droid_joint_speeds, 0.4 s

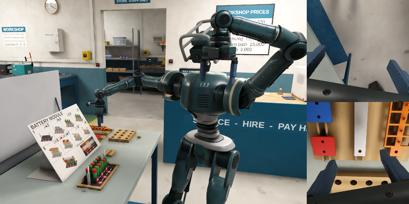R joints 72 96 -89 81 -85 73 25, 311 -636 93, 0 0 -100, -65 -76 0, 76. L joints -8 138 44 99 -36 104 -141, 330 255 494, 0 0 -100, 0 100 0, 110. Torso joints 455. Base. Camera 1078 711 610, -67 -71 -23, -73 68 1

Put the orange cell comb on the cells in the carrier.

[-0.18, -0.31, -0.10, -1.17, 0.42, -0.10, -0.42, 0.31, 0.00, 0.00, 0.00, 0.00, 0.00, 0.00, 0.00, 0.00, 0.000, 0.000, 0.000, 0.000]
